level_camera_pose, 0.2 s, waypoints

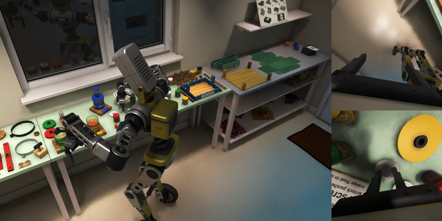R -324 1280 1644, -1 100 0, 14 0 -99, 33. L -417 972 885, 0 100 0, 38 0 93, 110. Base. Camera 1307, 1 62 79, 100 -1 0
R419820661499600500514500401033 L396743471500600500538500593110 B500500500

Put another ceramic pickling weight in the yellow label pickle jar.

R419820661499600500514500401000
